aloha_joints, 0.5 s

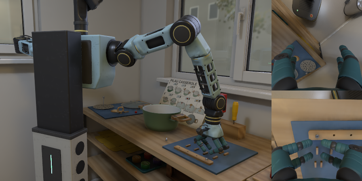R joints 31 117 -100 102 -61 25 83, 115 -597 42, 0 0 -100, 48 87 0, 17, tips 19 -16 109, 19 17 109, -19 17 109, -19 -17 109. L joints 135 80 -124 132 -77 93 158, 349 286 289, -1 0 -100, -30 95 0, 112, tips 19 66 131, 19 -66 131, -19 -66 131, -19 66 131. Torso joints 741. Base. Camera -799 -678 446, 89 42 -16, 42 -91 1
[2.349, 1.388, -2.163, 2.295, -1.351, 1.621, 2.751, 1.00, 0.019, 0.066, 0.131, 0.019, -0.066, 0.131, -0.019, -0.066, 0.131, -0.019, 0.066, 0.131, 0.548, 2.044, -1.751, 1.781, -1.066, 0.443, 1.440, 0.15, 0.019, -0.016, 0.109, 0.019, 0.017, 0.109, -0.019, 0.017, 0.109, -0.019, -0.017, 0.109, 0.741, 0.000, 0.000, 0.000]

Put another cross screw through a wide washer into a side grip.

[2.349, 1.388, -2.163, 2.295, -1.352, 1.621, 2.750, 1.00, 0.019, 0.066, 0.131, 0.019, -0.066, 0.131, -0.019, -0.066, 0.131, -0.019, 0.066, 0.131, 0.543, 1.958, -1.789, 1.721, -1.054, 0.391, 1.439, 0.15, 0.019, -0.016, 0.109, 0.019, 0.016, 0.109, -0.019, 0.017, 0.109, -0.019, -0.017, 0.109, 0.741, 0.000, 0.000, 0.000]
